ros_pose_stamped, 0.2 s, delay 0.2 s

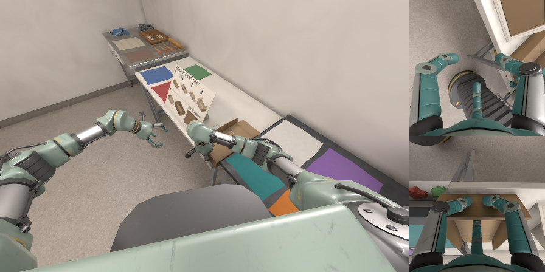R 477 -91 843, 9 -19 -98, 99 -5 10, 23, tips 0 -19 147, 17 10 147, -17 9 147. L 594 148 904, 23 -47 -85, 37 -76 53, 76, tips 0 46 147, 40 -23 147, -40 -23 147. Base. Head -10 52. Camera 101 -12 1500, 60 -11 -79, -17 -98 0
right_pose: {position: {x: 0.4766, y: -0.0911, z: 0.8431}, orientation: {x: 0.723, y: 0.683, z: -0.031, w: 0.101}}
right_gripper: {position: 0.0229}
right_thumb: {thumb_x: 0.0000, thumb_y: -0.0191, thumb_z: 0.1465}
right_index: {index_x: 0.0174, index_y: 0.0099, index_z: 0.1468}
right_middle: {middle_x: -0.0167, middle_y: 0.0095, middle_z: 0.1469}
left_pose: {position: {x: 0.5942, y: 0.1484, z: 0.9038}, orientation: {x: 0.937, y: 0.218, z: 0.063, w: 0.266}}
left_gripper: {position: 0.0757}
left_thumb: {thumb_x: 0.0000, thumb_y: 0.0459, thumb_z: 0.1468}
left_index: {index_x: 0.0396, index_y: -0.0229, index_z: 0.1468}
left_middle: {middle_x: -0.0399, middle_y: -0.0228, middle_z: 0.1467}
base: {forward: 0.0000, left: 0.0000, turn_left: 0.000}
head: {pan: -0.175, tilt: 0.908}

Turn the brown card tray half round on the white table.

right_pose: {position: {x: 0.4765, y: -0.0910, z: 0.8431}, orientation: {x: 0.723, y: 0.683, z: -0.031, w: 0.101}}
right_gripper: {position: 0.0003}
right_thumb: {thumb_x: 0.0000, thumb_y: -0.0113, thumb_z: 0.1467}
right_index: {index_x: 0.0095, index_y: 0.0051, index_z: 0.1470}
right_middle: {middle_x: -0.0135, middle_y: 0.0082, middle_z: 0.1463}
left_pose: {position: {x: 0.5942, y: 0.1485, z: 0.9038}, orientation: {x: 0.937, y: 0.218, z: 0.063, w: 0.266}}
left_gripper: {position: 0.0760}
left_thumb: {thumb_x: 0.0000, thumb_y: 0.0461, thumb_z: 0.1468}
left_index: {index_x: 0.0399, index_y: -0.0226, index_z: 0.1467}
left_middle: {middle_x: -0.0402, middle_y: -0.0229, middle_z: 0.1467}
base: {forward: -0.0001, left: -0.0001, turn_left: 0.000}
